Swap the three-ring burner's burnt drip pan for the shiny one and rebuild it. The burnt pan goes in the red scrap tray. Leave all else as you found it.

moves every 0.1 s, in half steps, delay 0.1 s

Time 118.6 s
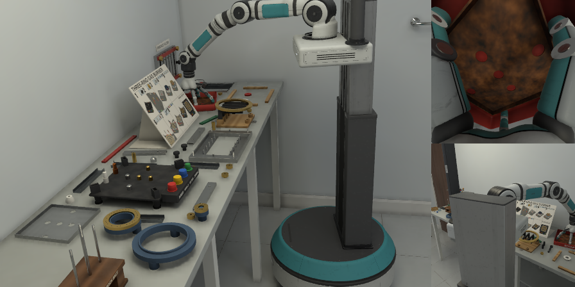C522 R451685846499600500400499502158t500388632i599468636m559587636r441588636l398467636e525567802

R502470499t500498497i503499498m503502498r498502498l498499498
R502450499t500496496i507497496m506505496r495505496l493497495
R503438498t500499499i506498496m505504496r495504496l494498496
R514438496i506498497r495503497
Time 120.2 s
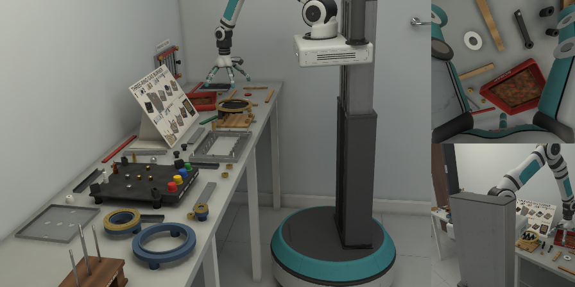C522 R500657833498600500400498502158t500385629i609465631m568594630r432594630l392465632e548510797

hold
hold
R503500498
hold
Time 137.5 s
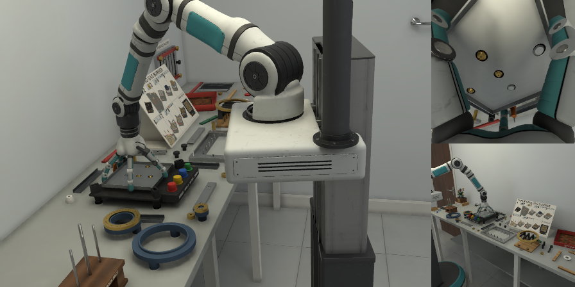C522 R416674612497600501404497527158t500389632i599467637m558585638r442584638l402467638e465531570

R502506499
R502506499
R502506499
hold
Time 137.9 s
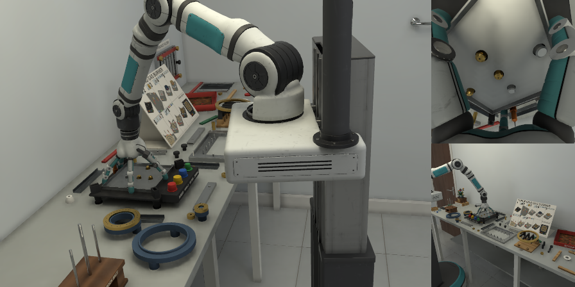C522 R416676612497600501404497527158t500389632i599467637m558585638r442584638l402467638e465532570

hold
R503498498
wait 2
R502500499t500513508i486504507m495488506r505488506l513504506
R502502499t500499500i500500501m500500501r500500501l500500501
Ri501500500m501500500r500500499l499500500
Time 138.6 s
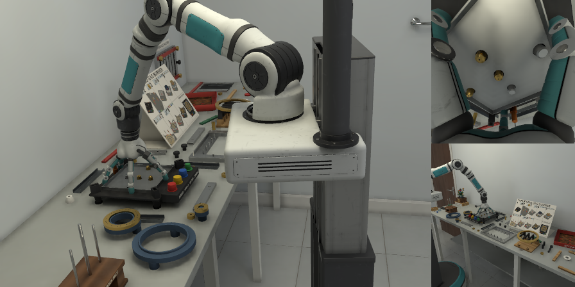C522 R416676612497600501404497527158t500389632i599467637m558585638r442584638l402467638e464532570

Rt500500499i500500499m501500499r500500499l500500499
Rt500500499i500500499m501500499r499500499l500500499
R501498497t500500499i500500499m501501499r498501499
R501486497t500496496i505498497m504504497r495505497l495498497
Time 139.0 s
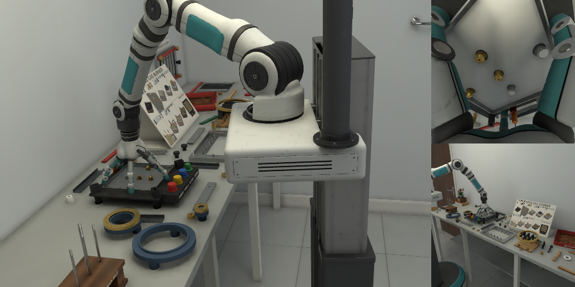C522 R416676612497600501404497527158t500387630i601467636m559587636r441586637l399467636e464533570

R502470499t500495495i510497494m508507494r492508494l490497494
R502452499t500497497i508497495r493506495
R503440498t500502502i498501501m499495503r501495503l502501501
R510440496t500505505i490503506m494489508r506490508l510504507
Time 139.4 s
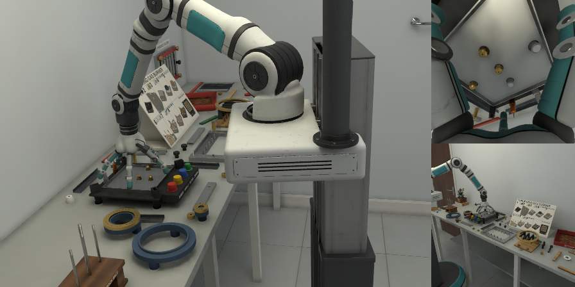C522 R416669612497600501404497527158t500384628i609464631m566593632r434592632l391464631e466529569

R520446495t500509508i488504508l512504508
R539464490t500511509i489504508m495492506r505493506l511504508
R561482485t500512509i490503508m495493506r505493505l509503507
R586496479t500512508i489504507m494492506r506492506l510503507
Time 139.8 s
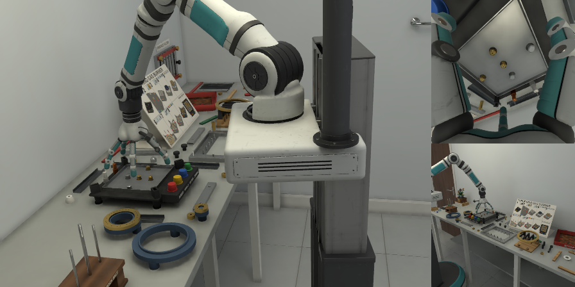C522 R424660610497600501404497527158t500396638i596469640m558581641r441581641l405469641e472517566

R600500475t500512507i489504506m493491505r506491505l511503506
R593502475t500510506i488504504m493490504r507490504l512504504
R573502481t500509504i489503502m494491502r507490502l512504502
R544504487t500507502i491503501m495492501r505492501l510503501
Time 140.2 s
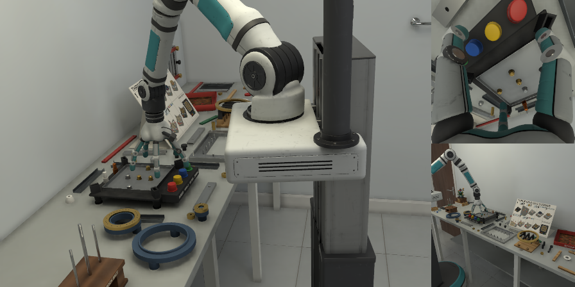C522 R442660605497600501404497527158t500409646i582473646m551570646r449570646l418473647e480510566

R520504495t500507501i491503500m494492500r505493500l509503500
Rt500506500i491503500m494492500r505493500l509503500
Rt500507500i490503500m494491500r506492500l510504500
R502500499t500508500i490503500m494491500r507491500l510504500
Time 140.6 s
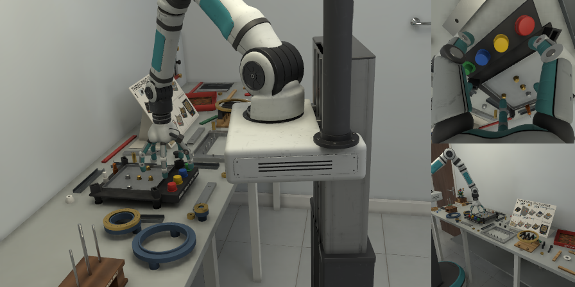C522 R445661604497600501404497527141t500417647i572476647m544561647r455562647l428476647e481510566

Rt500509500i489504500m493491500r507490500l511504500
R502498499t500510500i489504500m493491500r507490500l511503500
Rt500510500i489504500m493491500r507490500l511503500
Rt500510500i489504500m493490500r507491500l511503500
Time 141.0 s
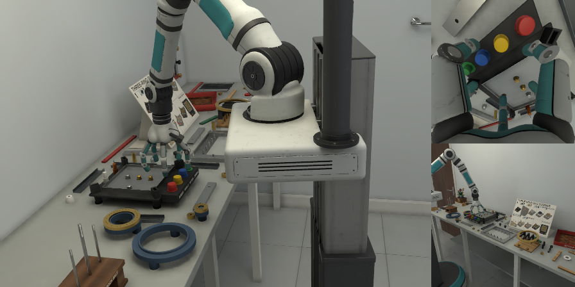C522 R445661604497600501404497527116t500428647i560481647m537551647r463551647l440481647e481510566

Rt500510500i489504500m493490500r507490500l511504500
Rt500510500i489503500m493490500r507490500l511504500
Rt500510500i488503500m493490500r507490500l511504500
Rt500509500i488503500m493490500r507490500l512504500 B499499500
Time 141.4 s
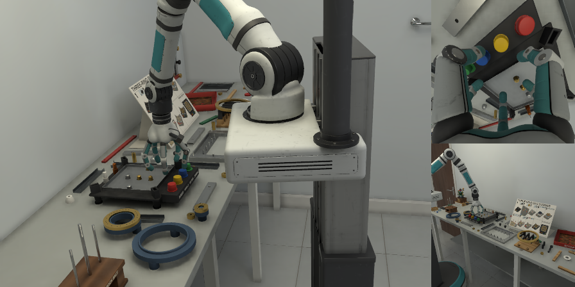C522 R445661604497600501404497527086t500442647i546485647m528538647r472539647l454485647e481510566

Rt500510500i488504500m493491500r507491500l511504500 B496495500
Rt500510500i495502500m497496500r503496500l505502500 B490487500
Rt500511500i495502500m497497500r503496500l505501500 B484477500
Rt500511500m499498500 B478469500
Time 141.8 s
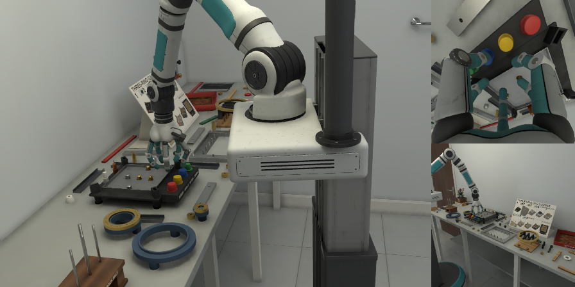C522 R449661608497600501404497527066t500454647i536488647m522531647r477531647l463488647e485510571

Rt500502500 B473463500
Rt500506498i490503497m494491497r506491497l510503497 B471460500
Rt500502500i499500500m499500500r500499500l500501500 B471460500
Rt500505500i501500500m500501500r499501500l499500500 B473463499
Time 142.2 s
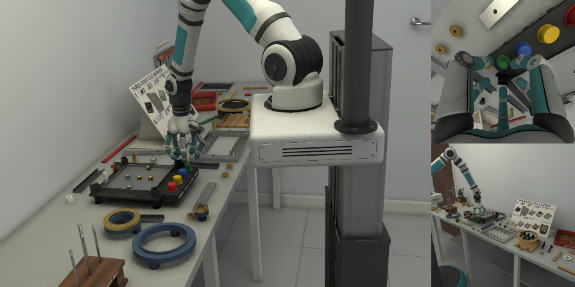C522 R461661623497600501404497527054t500460646i531490646m519526646r481526646l469490646e495510583

Rt500503501 B476468499
Rt500505498i493502497m496494497r505494497l507502497 B481475500
Rt500501500i501500500m501501500r500501500l499499500 B488484500
B495493500
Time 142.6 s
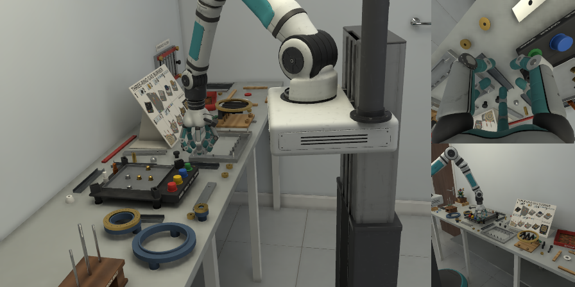C522 R472661636497600501404497527049t500465645i529490645m518525645r482525645l470490645e508510597

Rr497504502 B500494500
Ri503499501 B502487500
B503476500
B503465500
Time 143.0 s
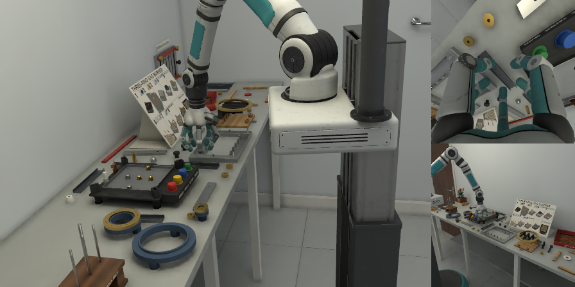C522 R472661640497600501404497527056t500464646i534489646m521529646r479529647l466489646e508510603

B504456501
B505448501
B506442500
B506438500
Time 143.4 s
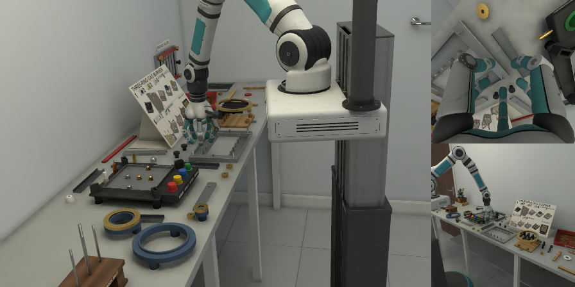C522 R472661659497600501404497527056t500464646i534489646m521529646r479529647l466489646e507510618

B506435501
B506434501
B507434500
B507436500
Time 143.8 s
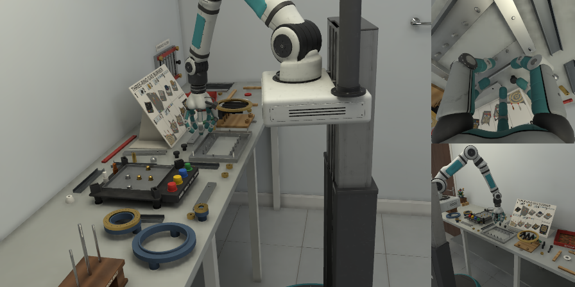C522 R471661691497600501404497527056t500464646i534489646m521529646r479529647l466489646e507510653

B506440500
B505446500
B504453500
B504461501
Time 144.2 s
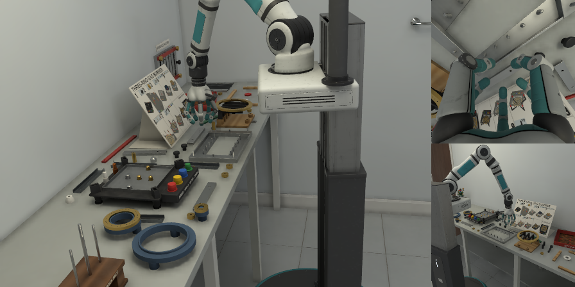C522 R470661713497600501404497527056t500464646i534489646m521529646r479529647l466489646e506510672

B503471501
B502481500
B501491500
hold
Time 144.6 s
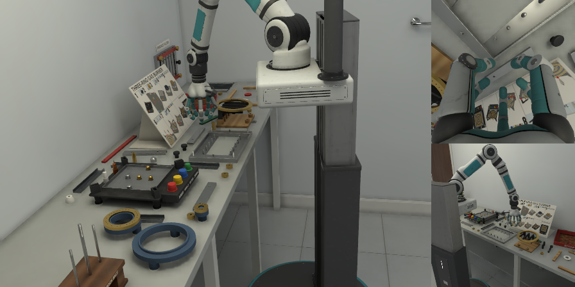C522 R470661725497600501404497527056t500464646i534489646m521529646r479529647l466489646e506510686

hold
hold
hold
R502484499
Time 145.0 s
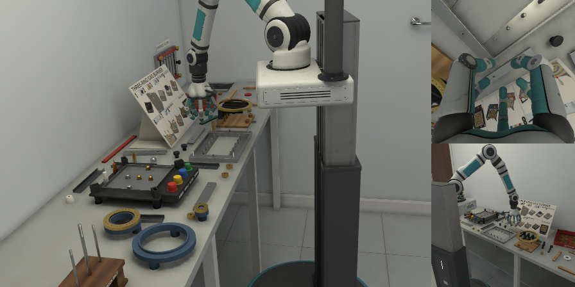C522 R470661724497600501404497527056t500464646i534489646m521529646r479529647l466489646e506510686

R502470492
R502464473
R504468453500498500500
R503480425
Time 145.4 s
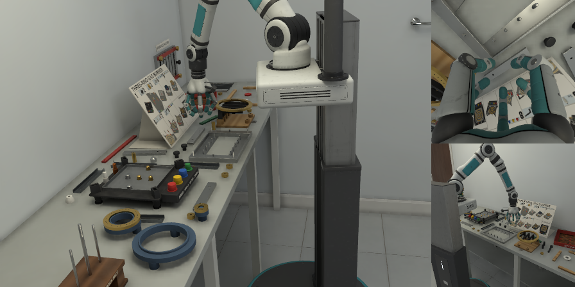C522 R470655719497600501404497526056t500464646i534489646m521529646r479529647l466489646e508504681

R503494399500498500500
R504502385499498498500
R504502377499496498500
R505502375
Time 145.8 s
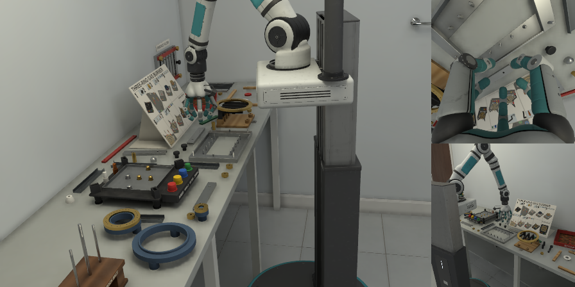C522 R470655695498600501403498524056t500464646i534489646m521529646r479529647l466489646e506499670

R506502376498496501500
R506502376
R506504376497498499500
R504504377499496498500
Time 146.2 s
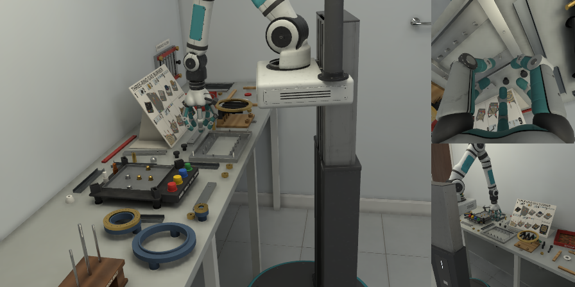C522 R471655668498600501403498522056t500464646i534489646m521529646r479529647l466489646e503496656

R504504377
R503502376498498501500
R506502376497498499500
R504504377497496499500
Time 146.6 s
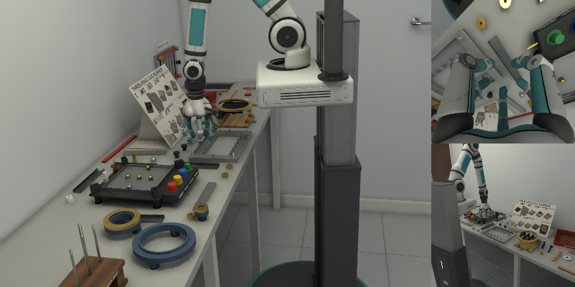C522 R472656642499600501402499520056t500464646i534489646m521529646r479529647l466489646e500496640

R504504377
R503504376498496501500
R503504376497496499500
R503502376
